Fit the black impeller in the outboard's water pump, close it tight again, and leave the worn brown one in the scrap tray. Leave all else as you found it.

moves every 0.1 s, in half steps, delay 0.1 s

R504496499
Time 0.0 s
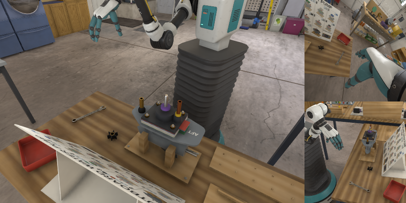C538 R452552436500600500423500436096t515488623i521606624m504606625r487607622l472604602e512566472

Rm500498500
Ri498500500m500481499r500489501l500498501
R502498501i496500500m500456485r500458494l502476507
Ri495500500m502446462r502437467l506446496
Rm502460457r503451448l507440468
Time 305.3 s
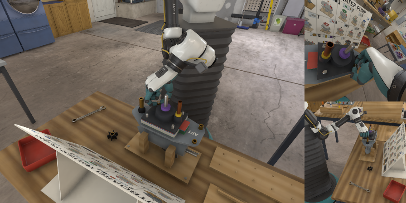C538 R505590366500600500407500462003t518533606i519558607m507543574r490540565l479539559e524570451

R499496502498392499500t500511495i502489494m500500497r500500497
R499494504497408501500t500505498i501495498m500500499r500500499l500500499
R499494504497448501500t499499500i500501500m500500502r500500501l499500501
Rt499497500i499503500m500500502
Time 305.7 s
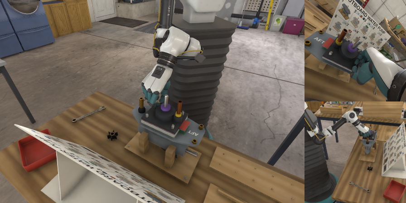C538 R505590366500600500450500413000t519535605i519557607m507543570r491540562l479539556e510573462

R499496504500496500500t499496500i500504500
Ri500503500
hold
Rt500501500i500502500r500500501l501500501
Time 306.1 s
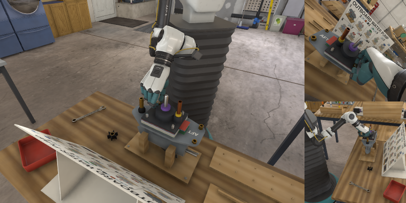C538 R504590366499600500454499411007t519530605i518561607m507543572r491540563l478539557e509573462

Rt499501501i499502500m500500501r500500502l501500502
Rt499500501m500500502
hold
Rr500500501l500500501
R502496501500508500500
R502498501500540500500
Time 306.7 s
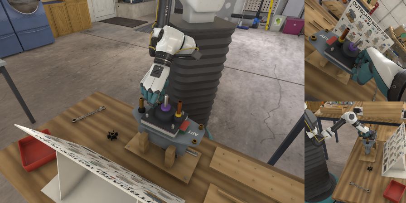C538 R504590366500600500453499412008t518530606i518563608m507543574r491540566l479539559e509573462

R504498501500576500500
R506498502500602500500
R506496502500604500500t500505500i501495500
R504496501499574502500
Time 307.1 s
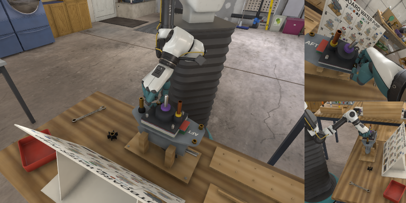C538 R504590367500600500418500443008t518531607i518563608m507543574r491540566l479539560e522571454

R501498503499538502500i501495500
Rt500498500i500495500
R499498502502492501500t501502498i501496498r499500499l500500499
R499498502502458501500t501509495i501492495m500500497r500500497l500500497
